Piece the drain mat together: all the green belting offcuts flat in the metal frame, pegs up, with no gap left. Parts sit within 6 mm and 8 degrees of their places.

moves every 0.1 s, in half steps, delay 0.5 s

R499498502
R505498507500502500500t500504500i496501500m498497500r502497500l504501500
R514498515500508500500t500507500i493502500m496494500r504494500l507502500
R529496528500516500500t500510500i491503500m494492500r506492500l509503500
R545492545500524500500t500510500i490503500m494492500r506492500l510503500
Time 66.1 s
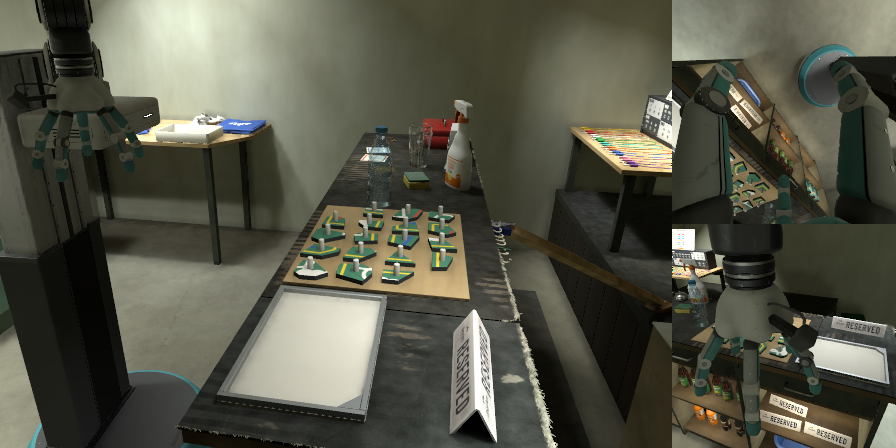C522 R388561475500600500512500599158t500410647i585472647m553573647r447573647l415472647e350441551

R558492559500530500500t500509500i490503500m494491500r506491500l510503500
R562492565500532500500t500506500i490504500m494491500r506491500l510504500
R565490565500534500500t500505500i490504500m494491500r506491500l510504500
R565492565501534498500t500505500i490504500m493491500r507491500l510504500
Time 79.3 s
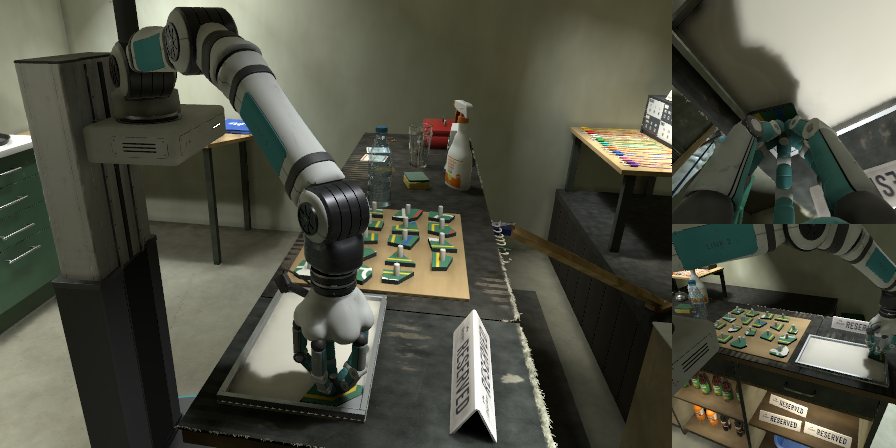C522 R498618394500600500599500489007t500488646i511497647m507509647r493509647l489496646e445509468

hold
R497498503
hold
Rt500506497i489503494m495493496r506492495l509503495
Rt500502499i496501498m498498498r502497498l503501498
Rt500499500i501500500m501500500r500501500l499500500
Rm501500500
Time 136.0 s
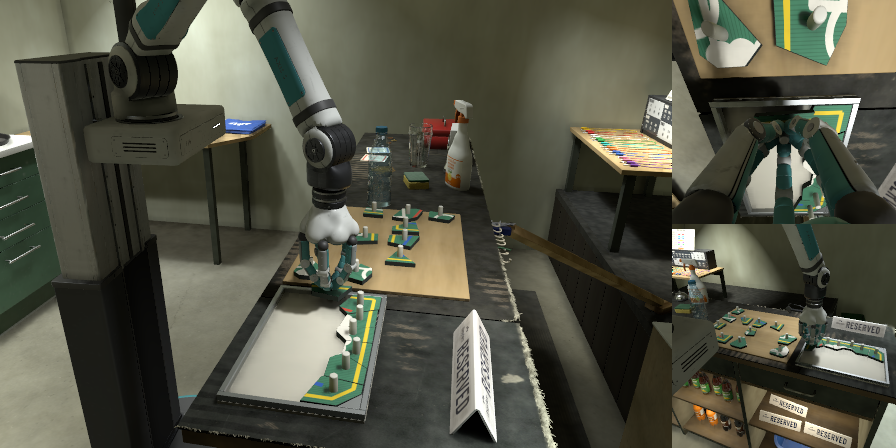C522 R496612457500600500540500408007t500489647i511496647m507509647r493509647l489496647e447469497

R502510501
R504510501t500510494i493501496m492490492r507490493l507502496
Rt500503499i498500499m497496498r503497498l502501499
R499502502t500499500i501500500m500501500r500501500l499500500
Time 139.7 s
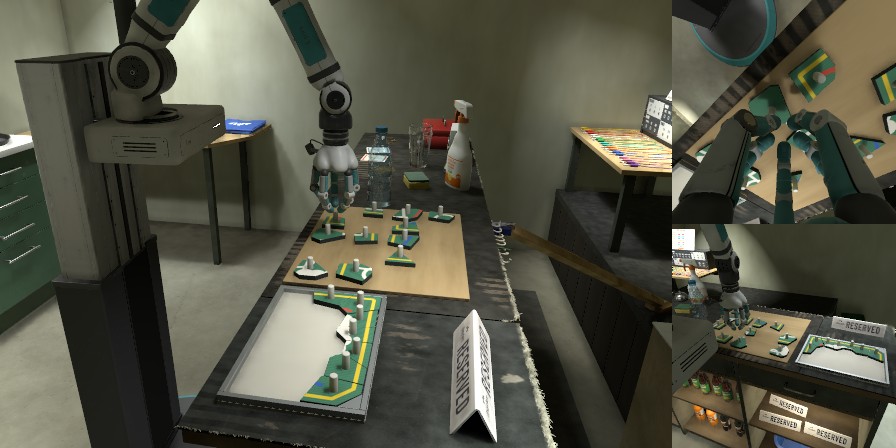C522 R499604540500600499598500480024t500480647i519494646m512516647r488516646l481494646e445455540

hold
hold
hold
hold
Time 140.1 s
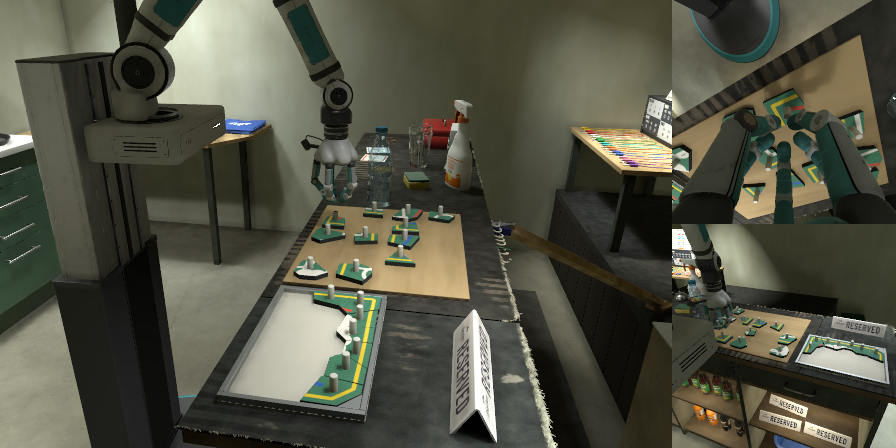C522 R500604554500600499600500497024t500480647i519494646m512516647r488516646l481494646e446455546

R497498497
hold
R497498495
hold
hold
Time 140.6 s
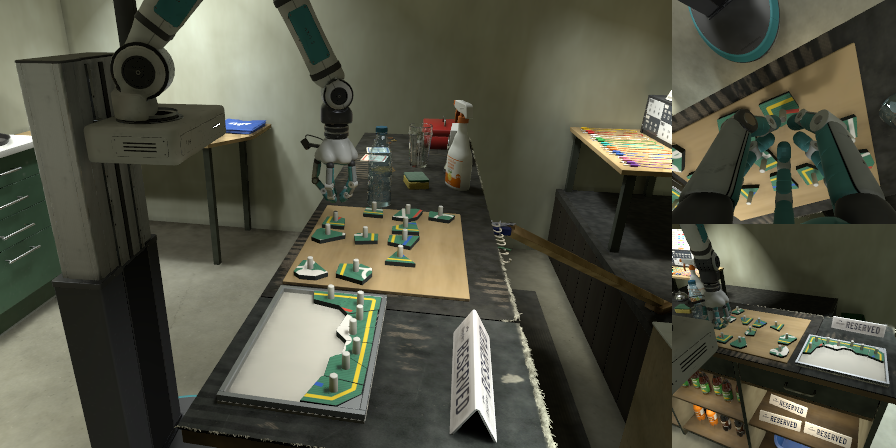C522 R500604555500600500600500499024t500480647i519494646m512516647r488516646l481494646e446455546

hold
R497520500
R496540499498500499500t500503499i499500500m499498499r501499500l501500500
R497550497t500506499i496501500m497496499r503496500l504501500
R498546499t500505500m497496500
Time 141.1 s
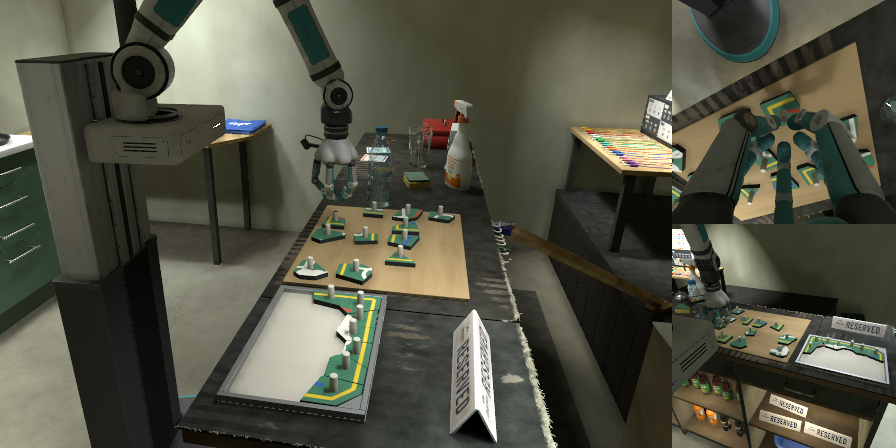C522 R500604555500600500600500499024t500480647i519494646m512516647r488516646l481494646e446455546

R497532497t500504500i496501500m497497500r503496500l504501500
R497518497t500504500i496502500m497496500r503496500l505502500
Rt500505500i496502500m497496500r503496500
R498502499i495502500m497496500r503496500l505502500
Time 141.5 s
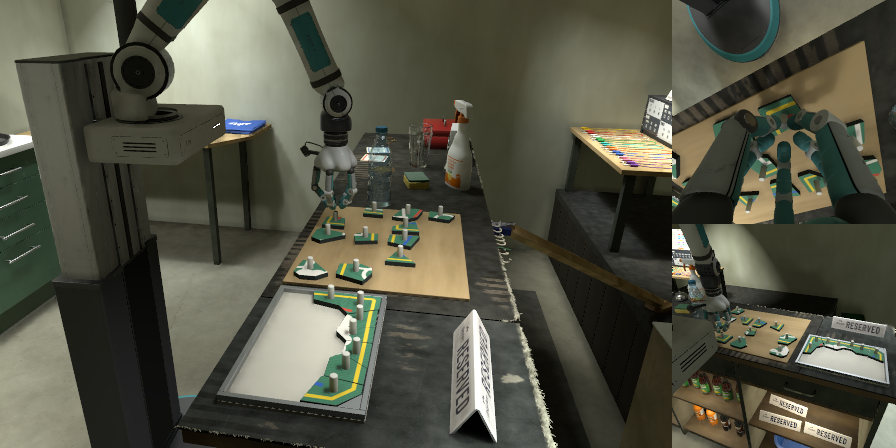C522 R500612555500600500600500499021t500483646i518494646m511515646r489516647l482494646e451460547

Rt500499500i495501500m500500499r500499500l505502500
Ri495501500m500500499r500500499l504501500
R498496499t500504498i497501498m497496498r503496498l503501498
R498486499t500508497i493502495m494492496r506492495l508502495
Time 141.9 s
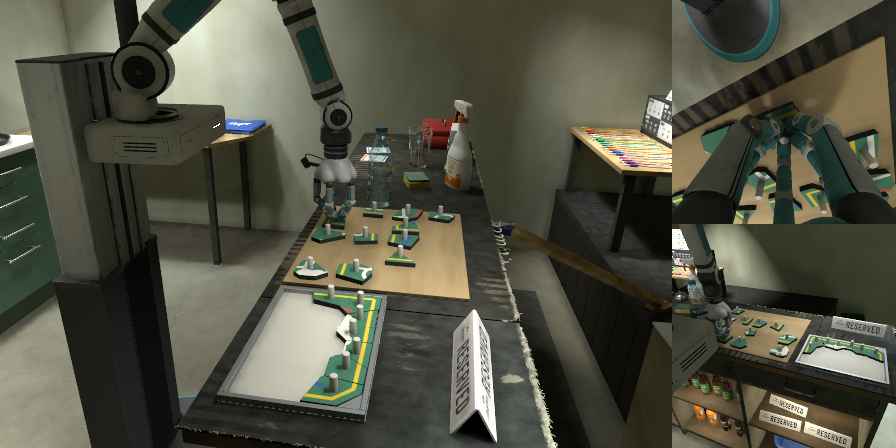C522 R499617555500600500600500499011t500488647i514496647m508511647r492511647l487496647e454463548

R497470497t500511495i488504492m491488493r509488493l512504492
R495450490500504500500i487504492m491488492r509488492l514504492
R493438481500508500500l513504492
R488444453500520500500
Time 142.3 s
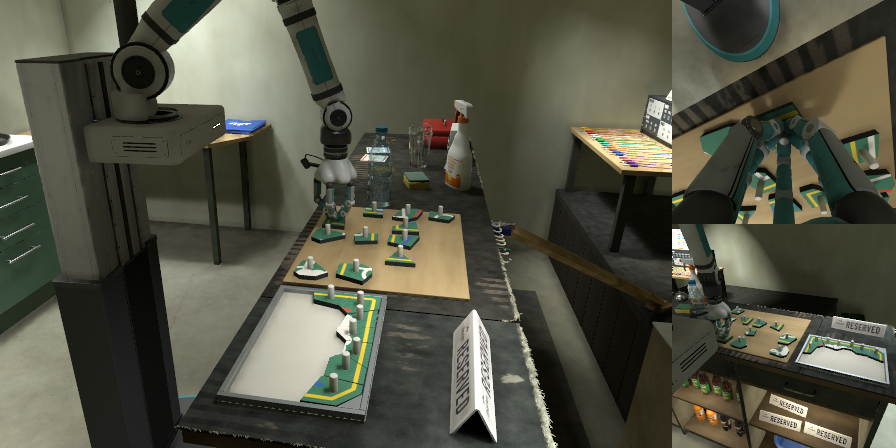C522 R500617555500600500600500499011t500487647i512496648m508511647r492511647l488496648e454463548

R483458425500534500500t500510494
R478476404502546501500
R479490397500550500500
R477498392500552500500
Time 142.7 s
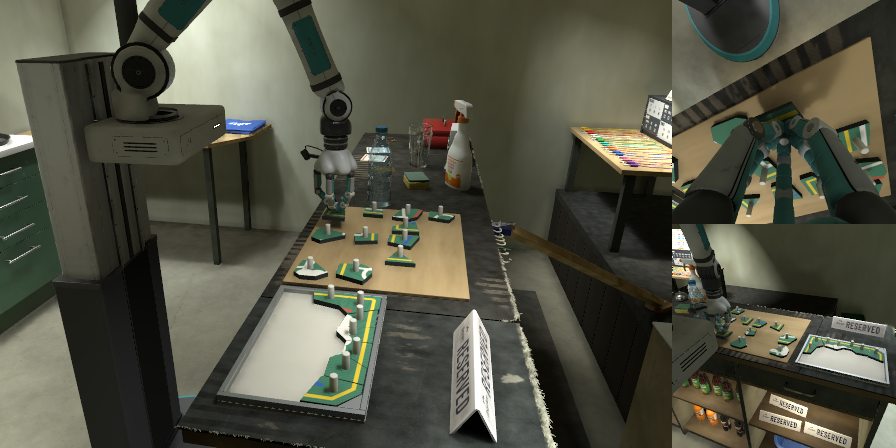C522 R499608553500600500600500496007t500489647i511496647m507510647r493510647l489496647e448457546

R479498394500554500500
R476498394499554502500
R476498394497552500500
R477498392498552499500
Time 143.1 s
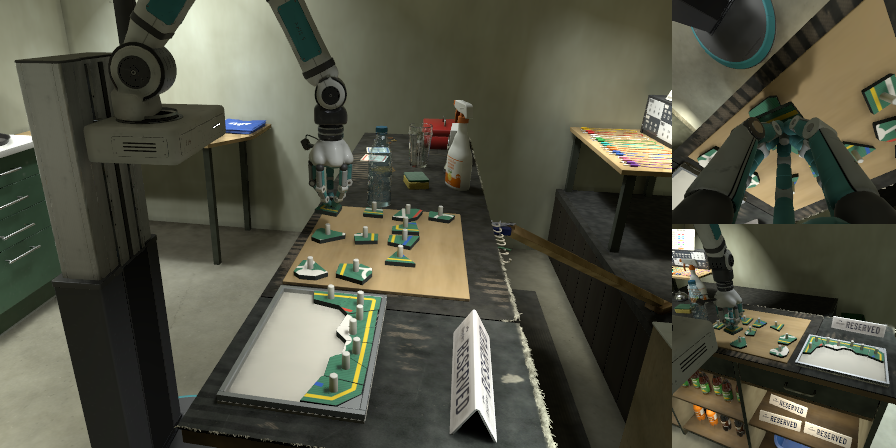C522 R495602534500600500594500466007t500489647i511496647m507510647r493510647l489496647e442452536

R479498394498554499500i489504493m491488491r508488491
R477498395499554502500
R477498395499552502500
R477498395499552502500
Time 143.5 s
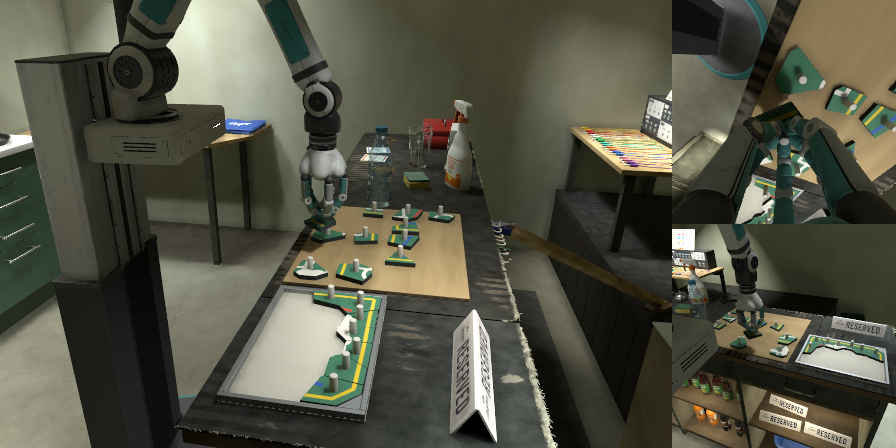C522 R492602514500600500576500435007t500489647i511496647m507510647r493510647l489496647e440452528

R477500395498552499500l512504493
R477504395498546499500
R478512401499536502500
R482530420499522502500
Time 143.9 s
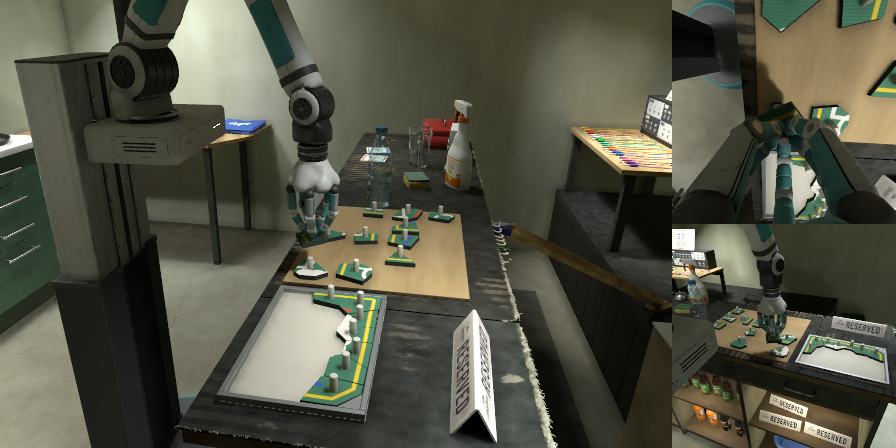C522 R487602488500600500540500408007t500489647i511496647m507509647r493510647l489496647e438454515

R488544444498510499500
R492542472t500511494i490503494l511503493
R497532492
R499516502
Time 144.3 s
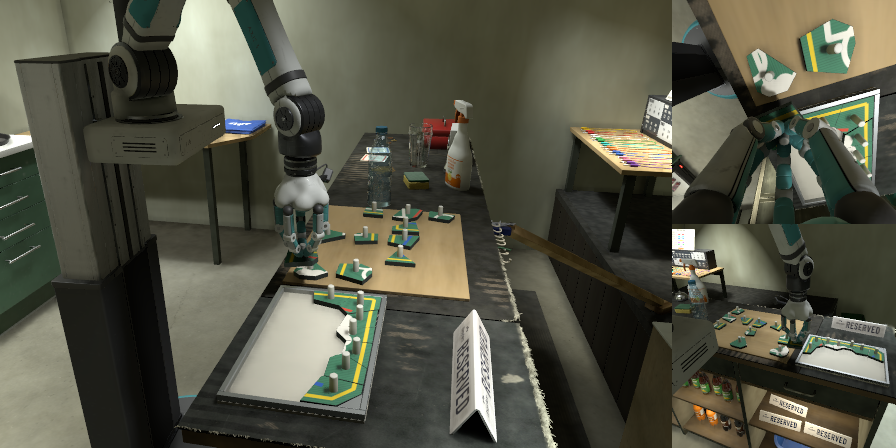C522 R482603466500600501507501400007t500489647i511496647m507509647r493510647l489496647e437458503

hold
hold
hold
hold
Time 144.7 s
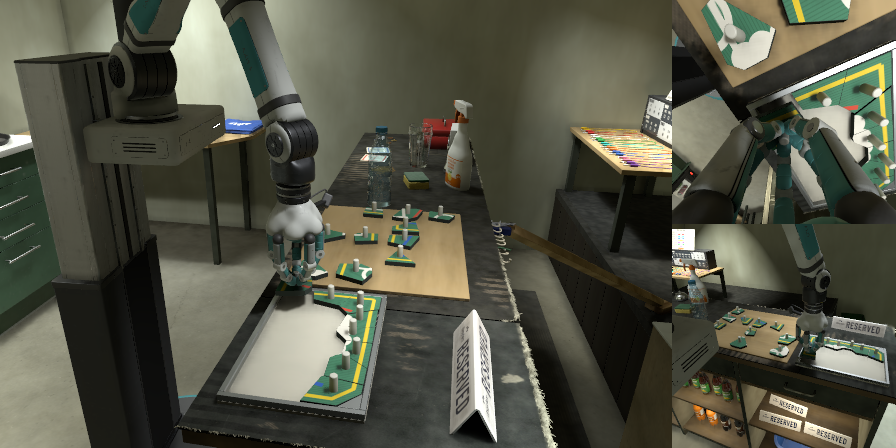C522 R481612458500600500503500400007t500489647i511496647m507509647r493509647l489496647e440464496

R497498503
R499498504
R499498504
hold
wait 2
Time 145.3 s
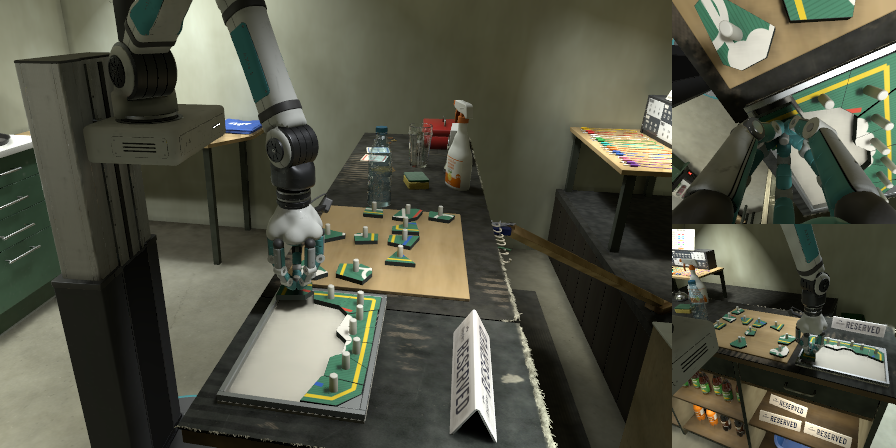C522 R481613458501600500503500400007t500489647i511496647m507509647r493509647l489496647e440464496

R496506499500502500500
R495514496500504500500i491503495m491487491r509488492l511503494
R497516497
R499512502
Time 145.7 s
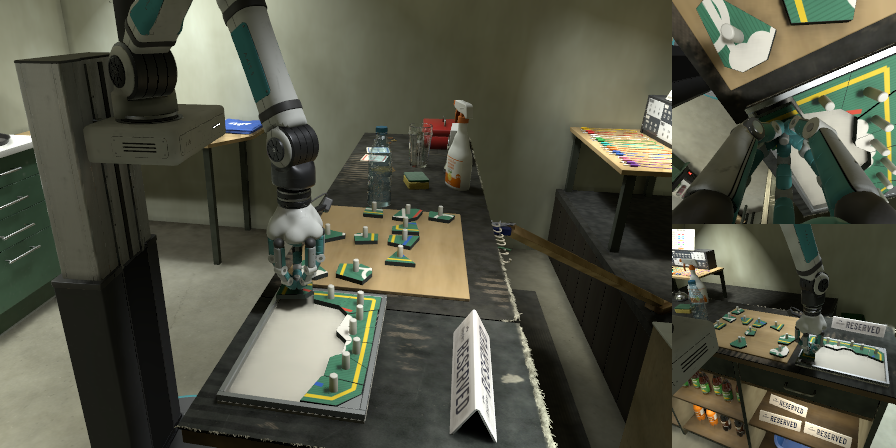C522 R481613458501600500503500400007t500489647i511496647m507509647r493509647l489496647e440464496

R498510506
R495508509t500509495i493502496m493490493r507491493l508503495
R496506507t500503499i498501499m498497498r502497498l503501499
Rt500499500i501500500m500501500r500501500l499500500
hold
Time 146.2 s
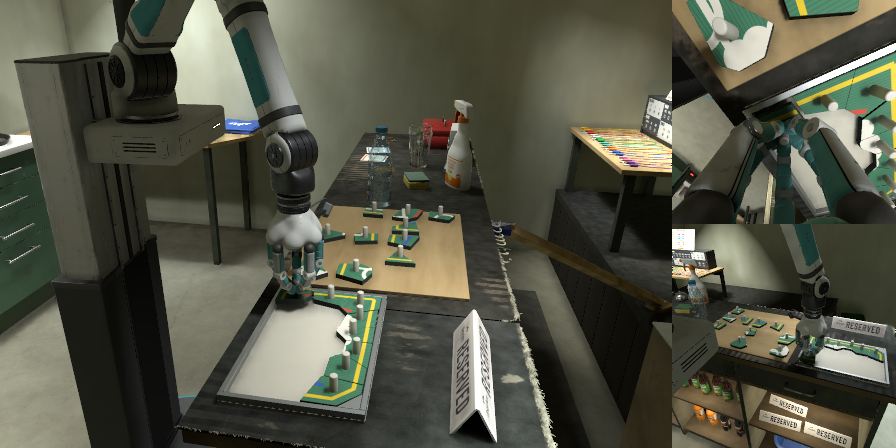C522 R481616458500600500501500400007t500489647i511496647m507509647r493509647l489496647e441466494

Rt500499500m500500499r499500500
Ri501499499m500500499r499500499l499499499
Rt500497499i503499499m502502499r498502499l497499499
Rt500493499i507497499m504505499r496506499l493498499
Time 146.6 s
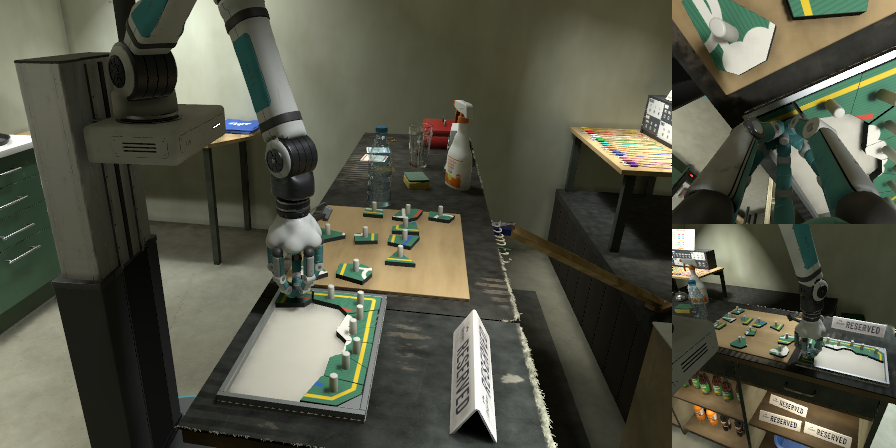C522 R481617459501600500501500400008t500488647i512496647m507510647r493510647l488496647e442467494

Rt500492499i506498500m505506500l494498500
Rt500495500m503504500r498504500
Rm501502501
R499488502
R499472502t500501500
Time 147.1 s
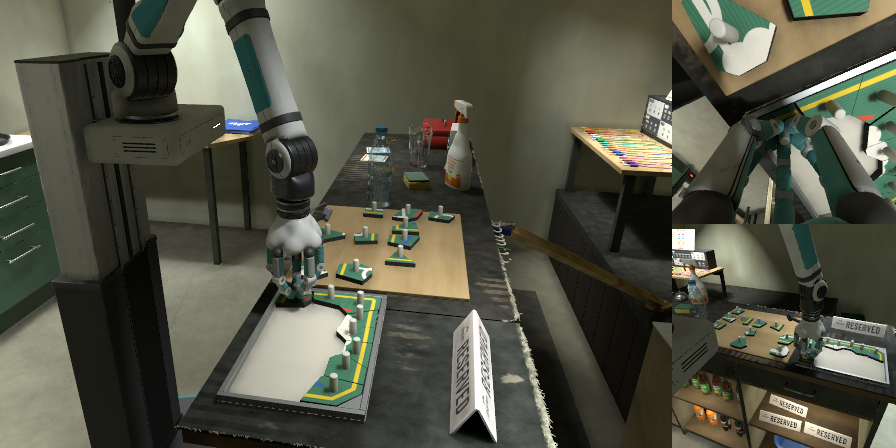C522 R481618459500600500501500400015t500484647i515495646m509512646r491512646l485495646e442467494

R502452507
R507440517
R518444540499498502500
R531458562500496503500
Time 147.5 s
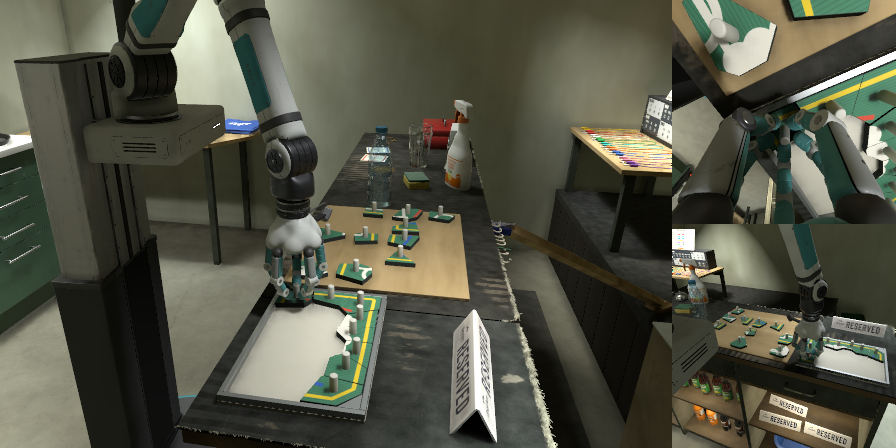C522 R481617459500600500501500400025t500479646i519493646m512517647r488516646l481494646e442467494

R539476580502494501500
R544490586501494498500
R546498590501494498500
R546500590500492500500
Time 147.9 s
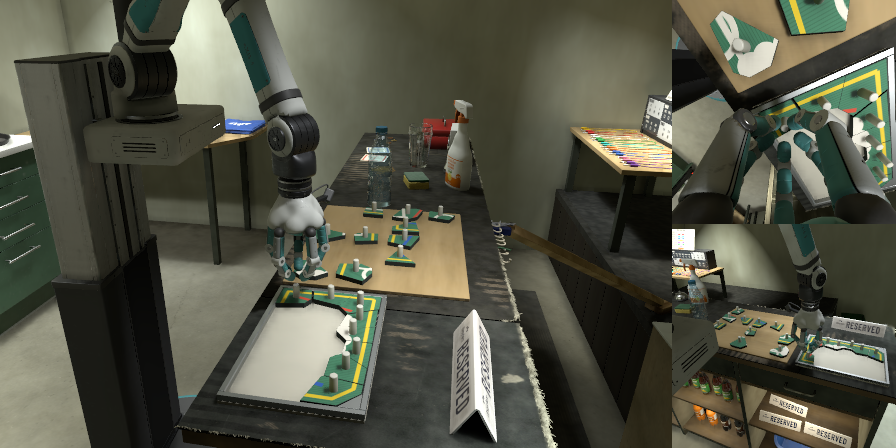C522 R483606463500600499502499400024t500480646i519493646m512517647r489516646l481494646e438460501

R546502590500492500500
R546502590501492498500
R546500590501492498500
R546500590501494498500
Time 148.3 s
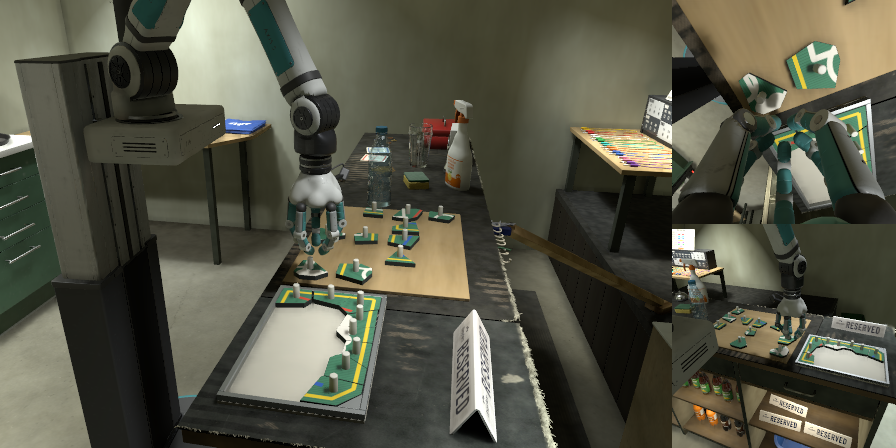C522 R492603481500600500506500400024t500480646i519493646m512517647r489516646l481494646e441457511

R546502590501494498500
R546502588503492500500
R543500582502492501500
R538500573500494500500
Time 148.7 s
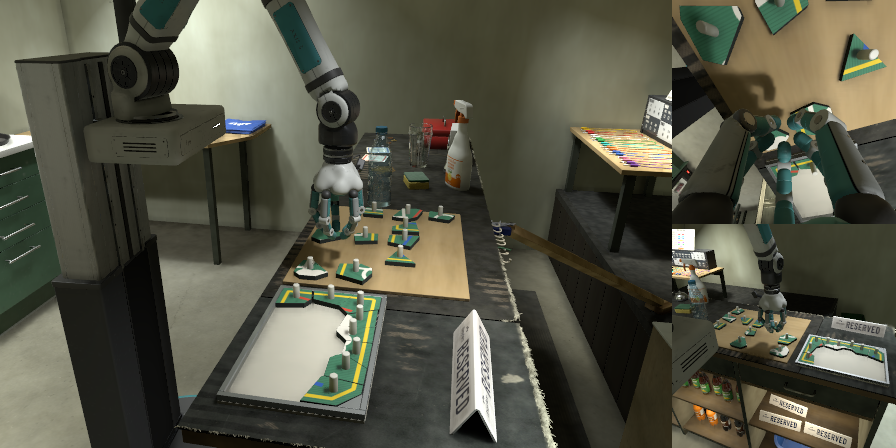C522 R501604499500600499511499401024t500480646i519493646m512517647r489516646l481494646e445458518

R525500554501496498500
R515500532
R505498512
hold
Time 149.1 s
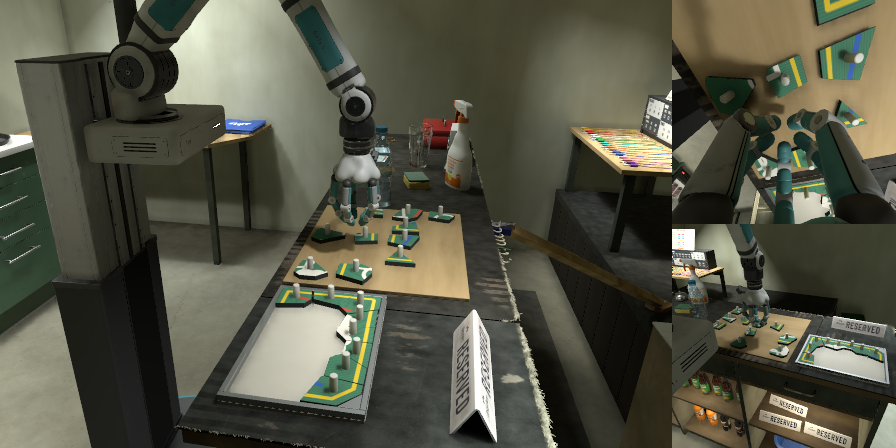C522 R513604520499600500517500401024t500480646i519493646m512517647r489516646l481494646e452460530

hold
hold
hold
hold
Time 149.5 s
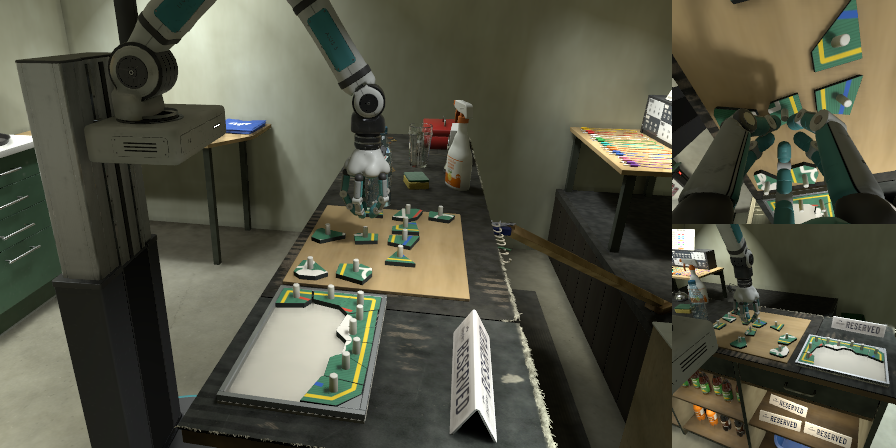C522 R517604529500600500519500402024t500480646i519493646m512517647r489516646l481494646e454462534

R498498493
hold
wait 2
R497520500
R497542500t500501500i499501500m499498500r500499500l501501500
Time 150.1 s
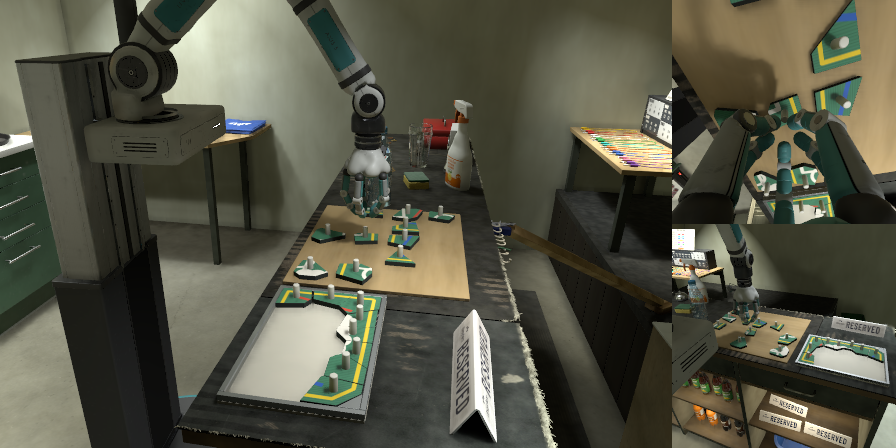C522 R517604529500600500519500402024t500480646i519493646m512517647r489516646l481494646e454462534

R497550500t500505500i496502500m497496500r502496500l504502500
R498544499m497496500
R498532499t500505500i495501500m497495500r503496500l505501500
R498518499t500505500i495501500m496495500r503496500l505501500
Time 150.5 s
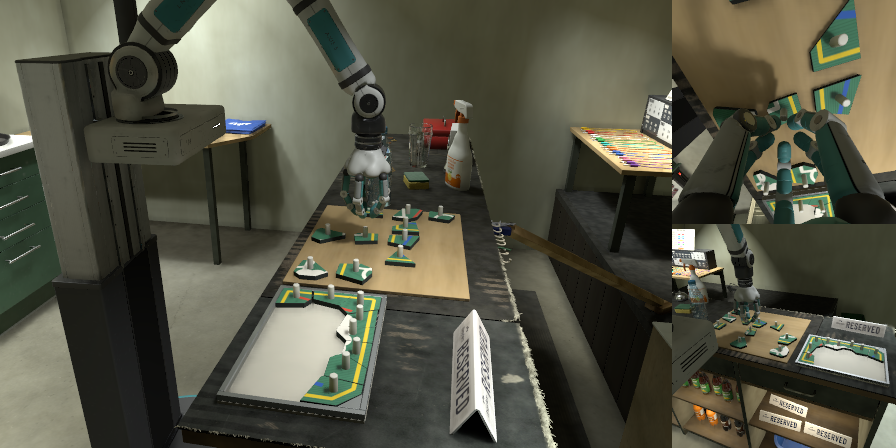C522 R517604528500600500519500402024t500480646i519493646m512517647r489516646l481494646e454462533

R496508499t500505500i495501500m496495499r503496500l505501500
Rt500505500i495502500m496495499r503496500l505502500
Rt500499500i495502500m499499499r501500500l505502500
Rt500499499i494502499r500500499l501500499
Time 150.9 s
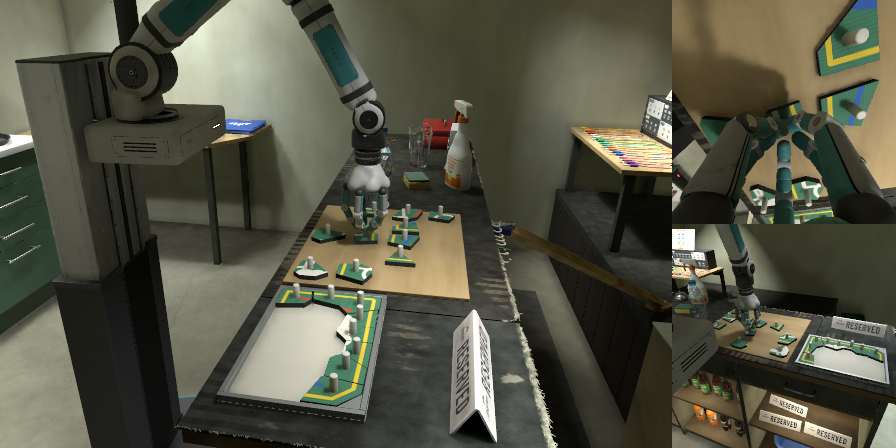C522 R517615529500600500519500402016t500485646i516495647m510513647r490513646l484495647e460468533

R498498499t500505498i495502497m496495497r503495497l505502497
R498486499t500509496i491503493m493490494r506491494l510503493
R497470497500498500500t500511495i487504491m491487491r509487492l515505491
R494450492500494500500r509488492
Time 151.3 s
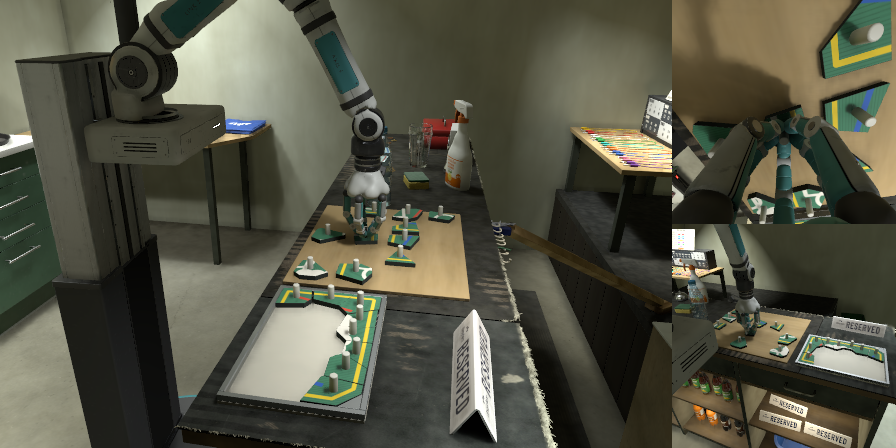C522 R517617529500600500519500402009t500488648i512496647m508510648r492511648l488496648e461469533

R490440484500488500500
R482446466500472500500i488504493m491488492
R475462449500452500500
R470476440500436500500
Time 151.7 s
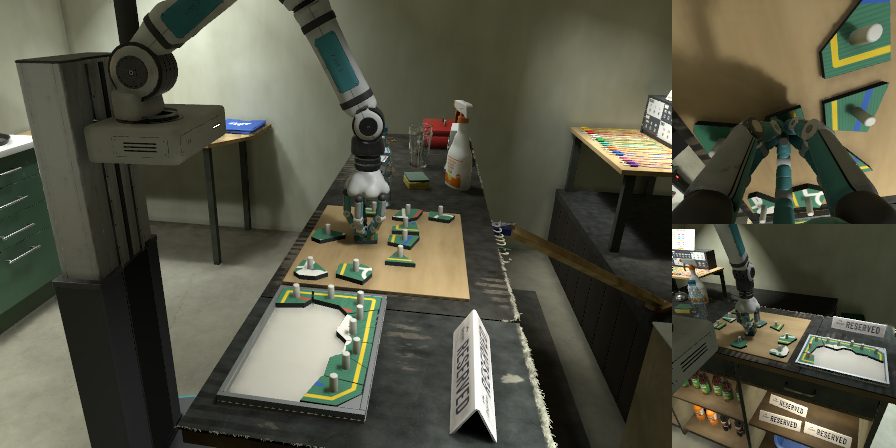C522 R517615529500600500519500402008t500489647i511497647m507510647r492510647l488496647e459467533

R467486437500428500500
R467494434500424500500
R467498434499424502500
R467498434499424502500t500510494l513504492
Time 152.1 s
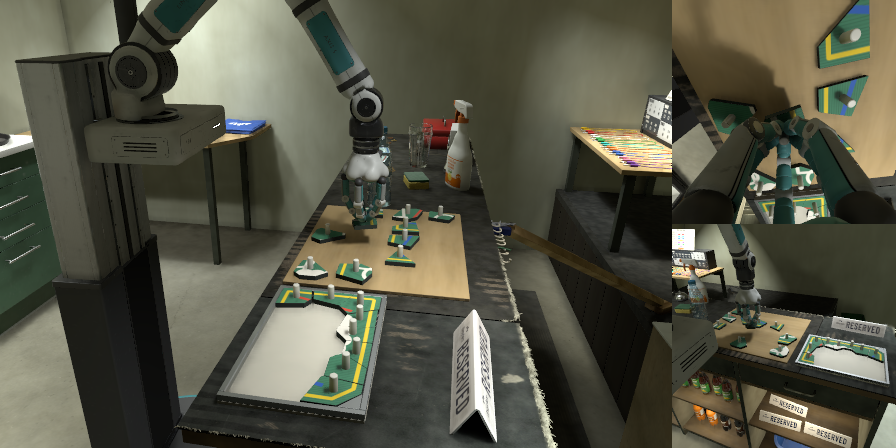C522 R515604524500600500535500406007t500489647i511497647m507509647r493510647l489496647e452460530

R466498436500422500500
R466498436500422500500
R467498434500422500500
R469498436500424500500
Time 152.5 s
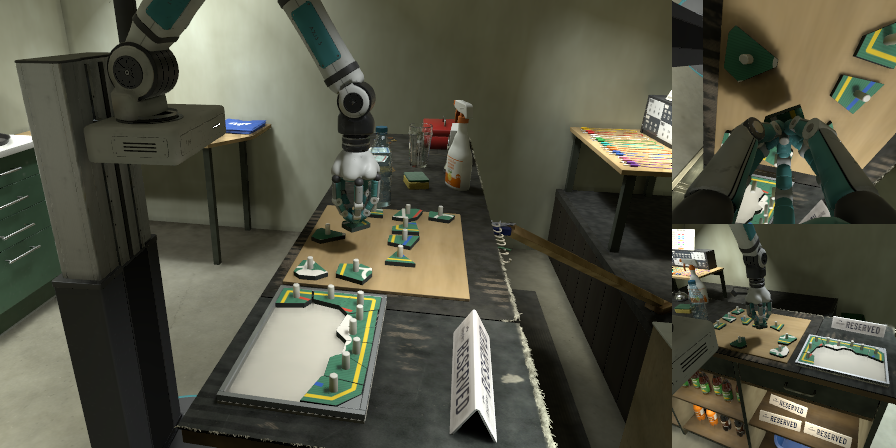C522 R509602512500600500573500432007t500489647i511497647m507509647r493510647l489496647e448458526

R469498436498424499500i489503493m490488491
R467498434497422500500
R466498436499422502500
R467498437500424500500
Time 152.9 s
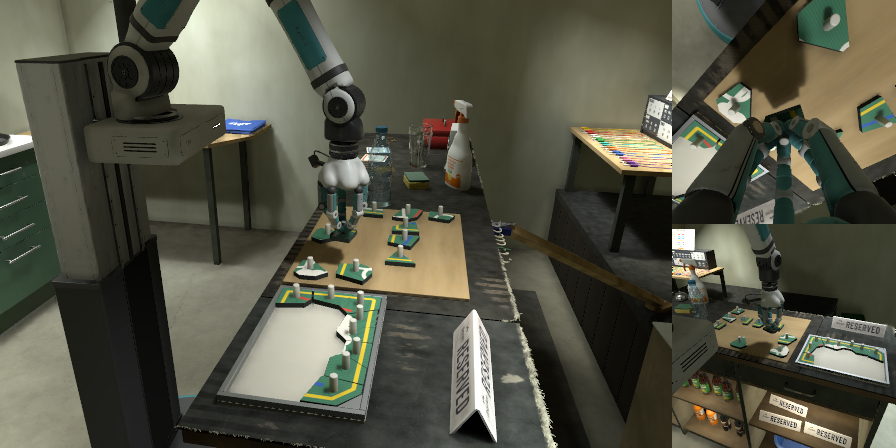C522 R502602496500600500599500489007t500489647i511497647m507509647r493510647l489496647e445457517

R469498436500424500500
R466498436498422499500
R466500436498422499500
R467500437499422502500
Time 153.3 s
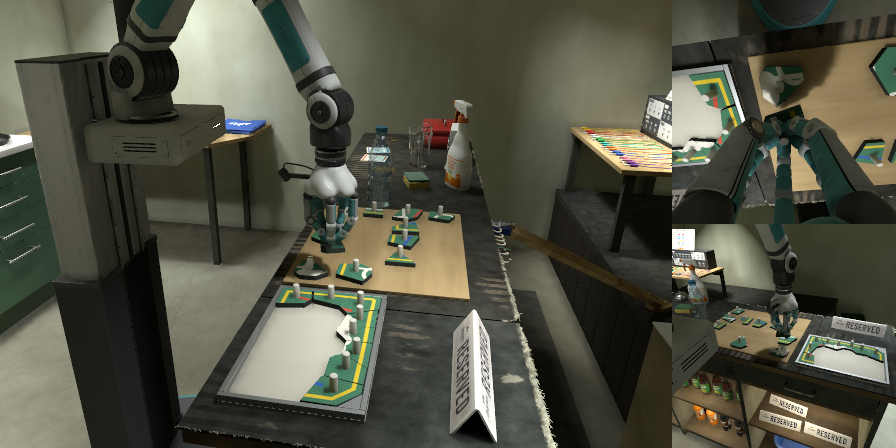C522 R495602482500600500589500545007t500489647i511497647m507510647r493510647l489496647e442457511

R467500437499424502500
R467504437500434500500i489503494r509489492l512505493
R468512440498448499500
R472530449497468500500
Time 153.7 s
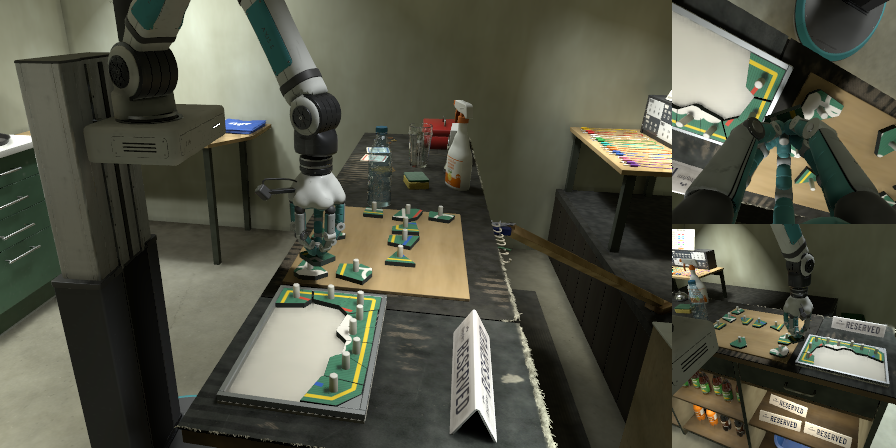C522 R489602468501600500550499586007t500489647i511497647m507510647r493510647l489496647e438458504

R480544462499484502500
R490542478500494500500
R495530493
R496514502
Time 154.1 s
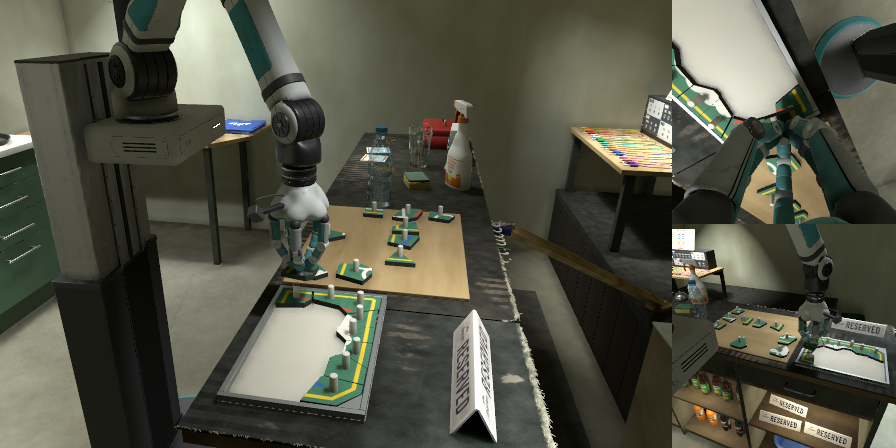C522 R482603454500600501501499600007t500489647i511497647m507510647r493510647l489496647e436461497

hold
R497498503
hold
hold
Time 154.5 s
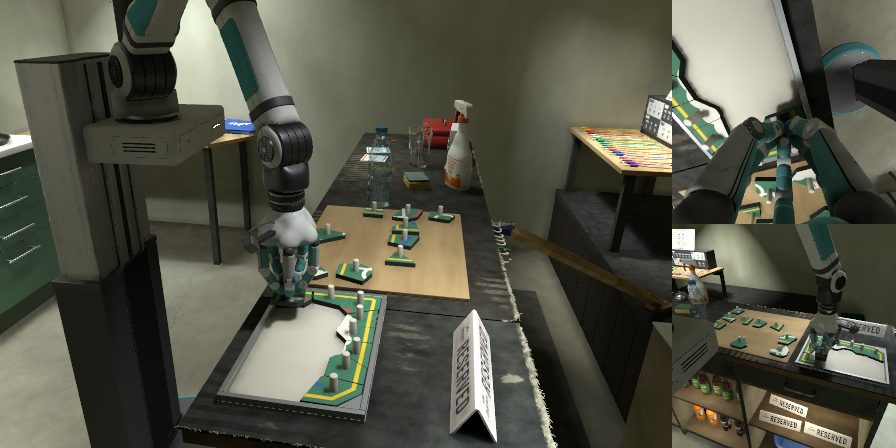C522 R479611446500600501489499599007t500489647i511497647m507510647r493510647l489496647e438467490

hold
hold
R499498504t501511494i490502494m490487490l512504493
hold
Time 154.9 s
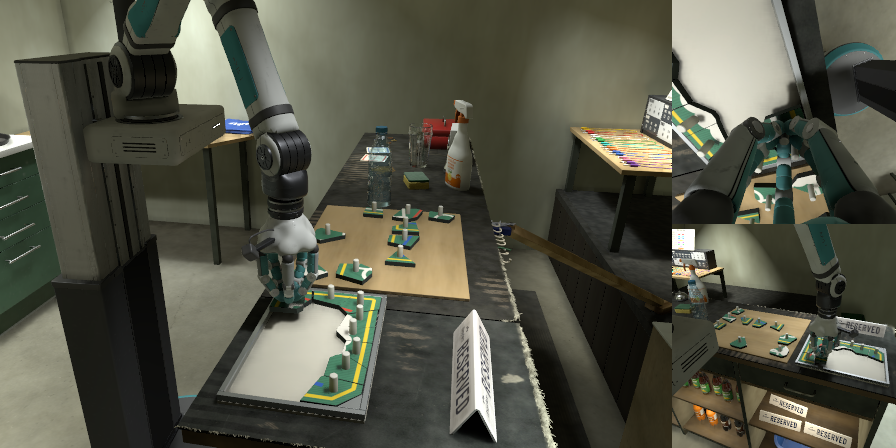C522 R479613446500600500490500599007t500489647i511497647m507510647r493510647l489496647e438467490

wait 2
R497504500
R497512500
R499514502
R499512502
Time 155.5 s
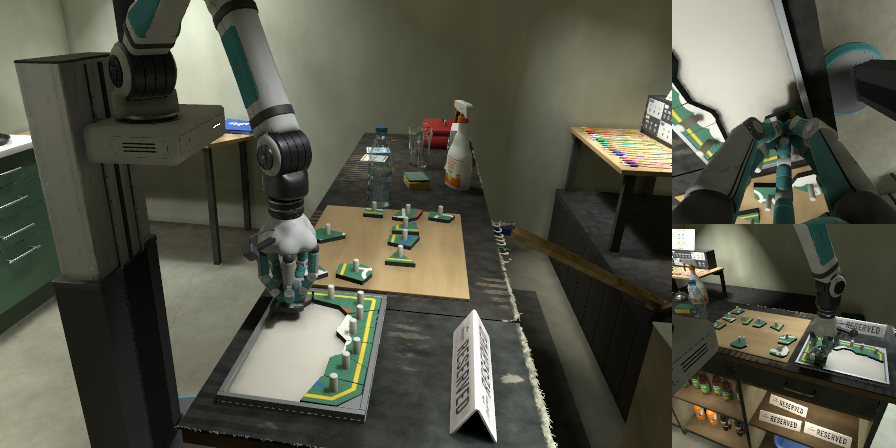C522 R479613447500600500490500599007t500489647i511496647m507509647r493510647l489496647e438467490

R497510503
R493508505t501509495i493502496m492490493r507492494l509503495
R493506505t500503498i498501499m497497498r502497498l503501498
R497504503t500499500i501500500m500501500r500501500l499500500
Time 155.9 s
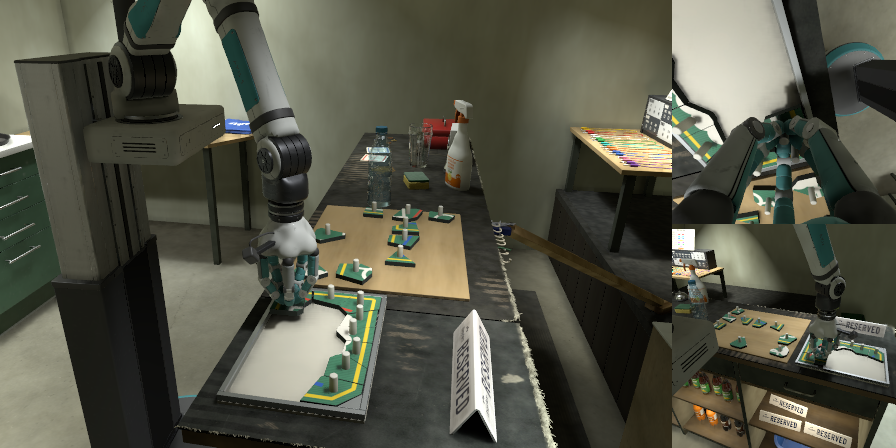C522 R479615447500600500490500599007t500489647i511496647m507509647r493510647l489496647e439468490

hold
Rt500499500m501500500r500501500l499500500
Ri501500500m500500499r499501500
Rt500497499i503499499m502502499r498502499l497499499
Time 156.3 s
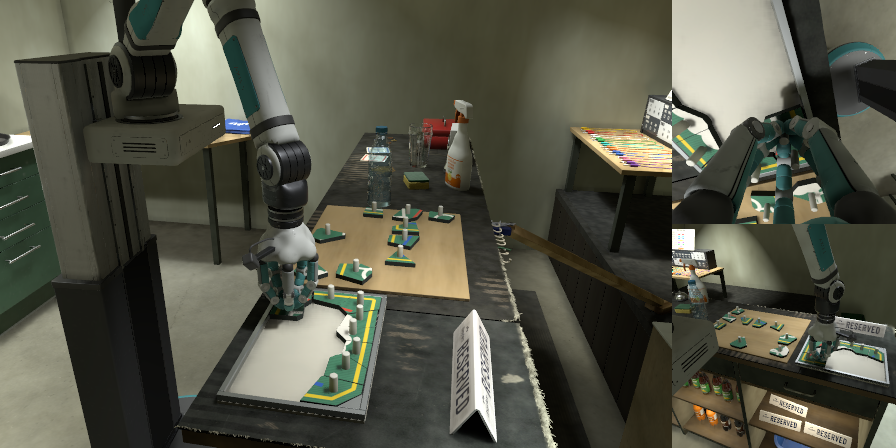C522 R478617447500600500490500599008t500489647i511496647m507510647r493510647l488496647e440470489

Rt500493499i507498499m504506499r496505499l494498499
Rt500493500m504507499r496505500l494498500
Ri504498500m503504500r498503500
R497496500m501501500
R497484500
R497468503
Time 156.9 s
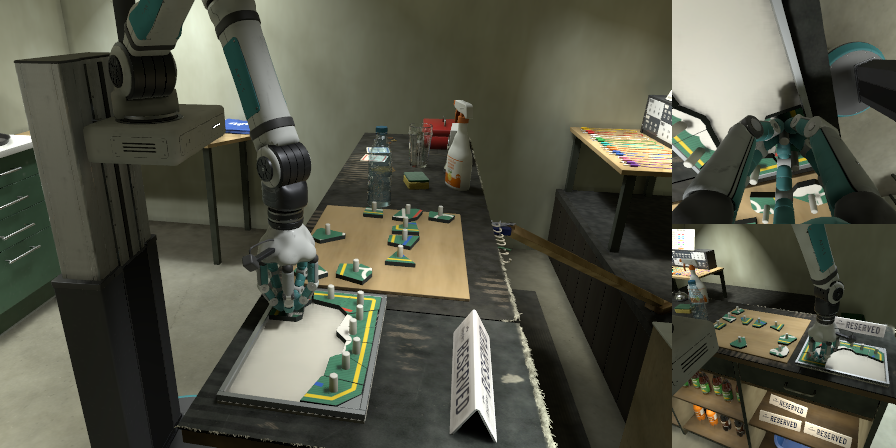C522 R478618447500600500490500599013t500486647i514496647m509512647r491512646l486495647e440470488

R501448511
R507436525
R519444551500502500500
R528460577
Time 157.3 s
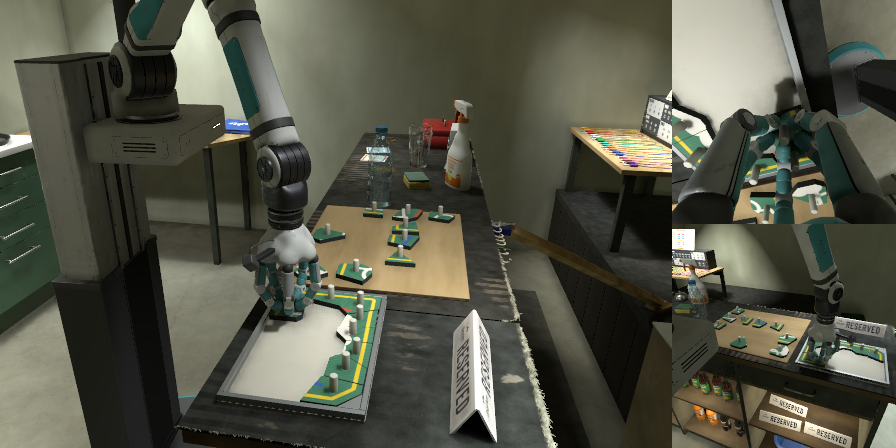C522 R478617447500600500490500599024t500480647i519494646m512516646r489516646l481494647e440469489

R535480594500502500500
R537492601500502500500
R538500602500504500500
R538500602
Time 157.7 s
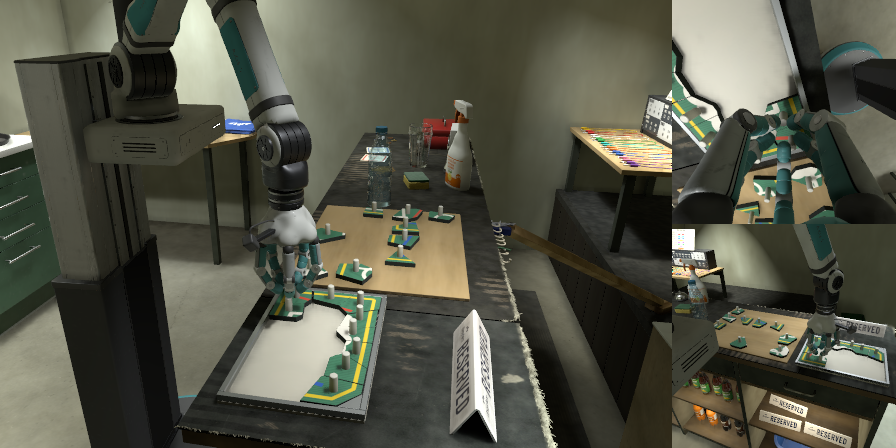C522 R479606451500600500490500599024t500480647i519493646m512516646r489516646l481494647e436461496

R535500602501502498500
R535500602501502498500
R537500601503504500500
R538500602
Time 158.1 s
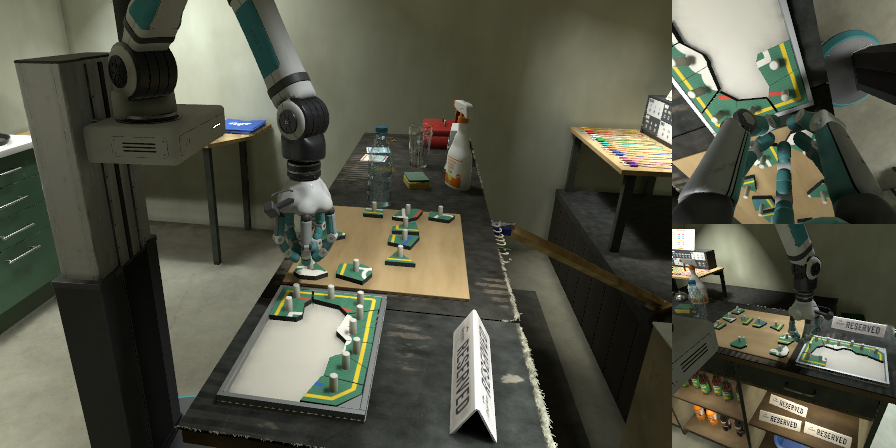C522 R487603471500600499492501600024t500480647i519493646m512516646r489516646l481494647e439457508

R538500602500502500500
R537500601500502500500
R537500601501502498500
R537500601501504498500
